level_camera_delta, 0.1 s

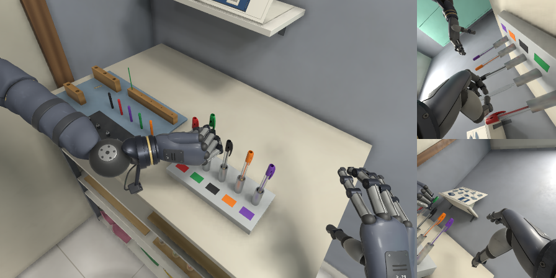R 258 372 216, -6 42 90, -4 -91 42, 96, tips 15 -12 123, 21 106 124, 4 106 125, -13 107 122, -28 104 102. L 41 401 397, 56 8 82, -83 10 56, 0, tips 18 -35 107, 19 -53 108, 7 -44 64, -10 -42 58, -21 -41 52. Base. Camera 553, 6 72 69, 100 -8 0

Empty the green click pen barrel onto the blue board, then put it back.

R500500500t500500500i500500500m500500500r500500500l500500500 L501520500497500500501t500497499i501504497m500500500r500500500l501500500 B500500500
